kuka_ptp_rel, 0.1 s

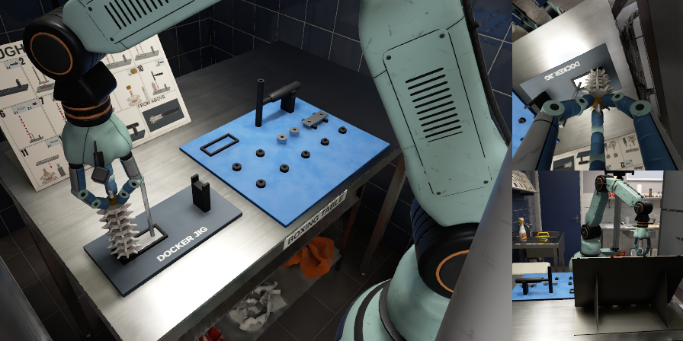R joints -27 18 96 -4 59 -3, 435 219 161, 1 0 -100, 85 52 1, 14, tips 0 -14 147, 14 8 147, -13 8 147. Torso joints 283. Base. Camera -13 423 598, 47 -60 -65, -76 -64 4

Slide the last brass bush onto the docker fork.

PTP_REL {A1 0.20, A2 -0.67, A3 -0.83, A4 0.09, A5 1.49, A6 -0.34}
GRIP(19.6)
SET_thumb({thumb_x 0.0, thumb_y -2.4, thumb_z 0.0})
SET_index({index_x 2.3, index_y 1.9, index_z 0.2})
SET_middle({middle_x -2.2, middle_y 0.9, middle_z 0.0})
